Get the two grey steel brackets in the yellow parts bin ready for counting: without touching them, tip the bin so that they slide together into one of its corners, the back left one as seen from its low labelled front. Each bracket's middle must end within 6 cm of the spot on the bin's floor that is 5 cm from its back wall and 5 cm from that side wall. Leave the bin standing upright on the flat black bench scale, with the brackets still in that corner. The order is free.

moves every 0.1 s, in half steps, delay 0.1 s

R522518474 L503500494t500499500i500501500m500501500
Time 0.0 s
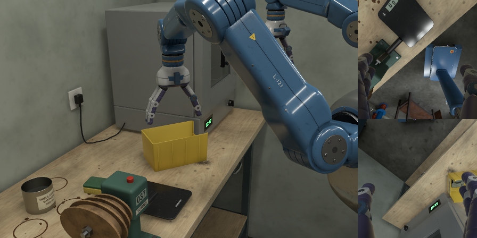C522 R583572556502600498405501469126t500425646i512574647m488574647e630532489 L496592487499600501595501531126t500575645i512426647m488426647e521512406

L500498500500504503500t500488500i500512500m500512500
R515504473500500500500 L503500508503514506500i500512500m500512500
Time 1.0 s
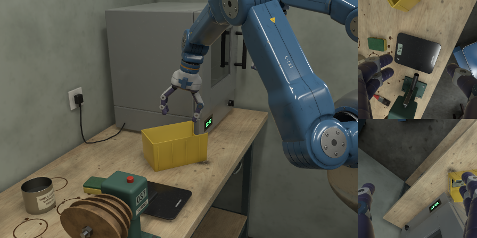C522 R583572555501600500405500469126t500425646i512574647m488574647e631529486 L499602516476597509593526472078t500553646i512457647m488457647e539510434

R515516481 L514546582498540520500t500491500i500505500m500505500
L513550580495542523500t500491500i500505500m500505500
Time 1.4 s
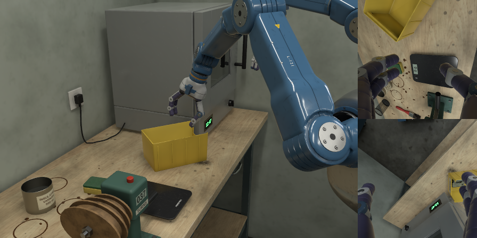C522 R583572556501600499405500469126t500425646i512574647m488574647e631529486 L502613535464592514574538444059t500542646i512465647m488465647e548518452

L515552572492542526500t500491499i500509499m500509499
L514556570488546530500t500495500i500501500m500501500
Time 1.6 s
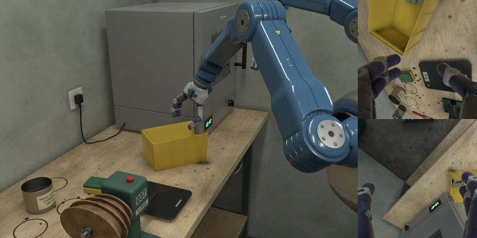C522 R583572556501600499405500469126t500425646i512574647m488574647e631529486 L503619544458589517561542432055t500539646i512467647m488467647e551524460

L512554563486546533500t500495500
L510550553486544533500
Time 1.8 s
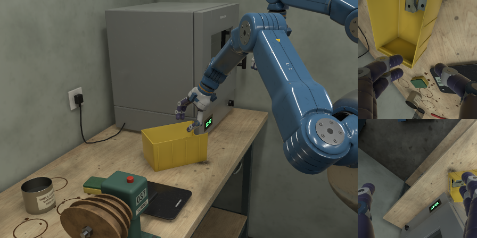C522 R583572555501600499405500469126t500425646i512574647m488574647e631529486 L504625552451585520543543421047t500534645i512470646m488470646e554531467

L508538535488536527500
L506526520491526522500
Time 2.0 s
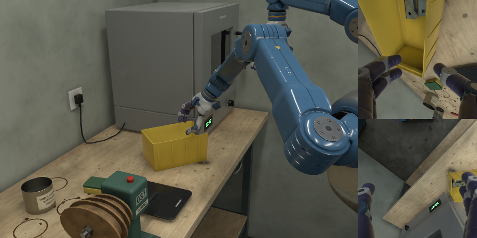C522 R583572556501600499405500469126t500425646i512574647m488574647e631529486 L505631558445580523525542413047t500533646i512468647m488468647e556539472

L503514508495516514500
L503504500
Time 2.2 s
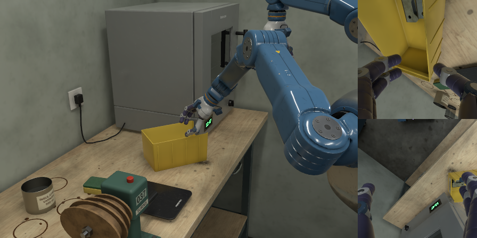C522 R583572555501600499405500469126t500425646i512574647m488574647e631529486 L505634561442577525514540409048t500533646i512468647m488468647e558544474

hold
hold
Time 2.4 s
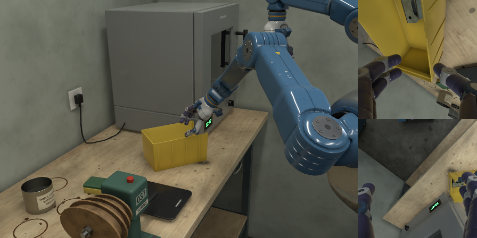C522 R583572555501600499405500469126t500425646i512574647m488574647e631529486 L506634561441577526513540409048t500533646i512468647m488468647e558544475

hold
hold
